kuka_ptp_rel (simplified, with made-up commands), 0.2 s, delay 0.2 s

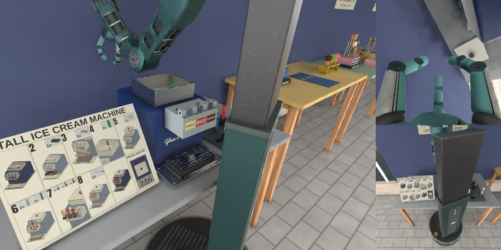R joints 13 36 98 -39 -100 -123, 575 -183 1066, 25 -6 -97, -10 99 -9, 49, tips 0 -33 153, 28 16 152, -28 16 152. Torso joints 750. Base. Camera -201 616 1312, 38 -79 -47, -89 -45 5

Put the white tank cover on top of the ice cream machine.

PTP_REL {A1 -3.29, A2 -2.03, A3 -3.25, A4 0.13, A5 1.71, A6 5.34}
